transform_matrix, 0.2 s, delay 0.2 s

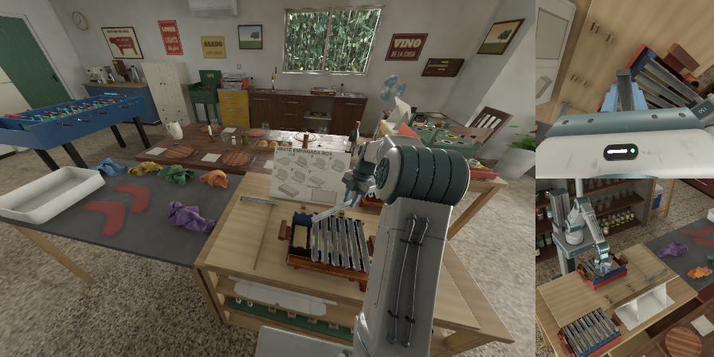R 604 -59 213, -5 7 -100, -79 -62 -1, 23. Base. Camera 10 167 726, 79 16 -59, 20 -98 0
matrix: 0.614 -0.788 -0.045 0.604 -0.785 -0.615 0.071 -0.059 -0.083 -0.008 -0.996 0.213; gripper: 0.023
base: 0.000 0.000 0.000

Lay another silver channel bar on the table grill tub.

matrix: 0.934 -0.352 -0.054 0.579 -0.351 -0.936 0.031 0.031 -0.061 -0.011 -0.998 0.205; gripper: 0.010
